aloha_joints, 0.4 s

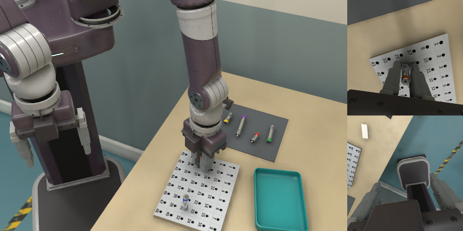R joints -35 25 28 84 0 43 35, 410 54 208, 0 0 -100, 0 -100 0, 94. L joints 28 42 37 88 2 13 -96, 386 358 33, 0 -1 -100, 92 40 0, 22. Torso joints 773. Camera 892 140 722, -69 20 -70, 29 96 -1
[0.482, 0.725, 0.645, 1.534, 0.026, 0.236, -1.671, 0.23, -0.605, 0.440, 0.484, 1.473, -0.001, 0.745, 0.605, 1.00, 0.773]

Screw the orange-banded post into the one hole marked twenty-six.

[0.480, 0.728, 0.636, 1.539, 0.011, 0.239, -0.742, 0.23, -0.605, 0.440, 0.484, 1.473, -0.001, 0.745, 0.605, 1.00, 0.773]
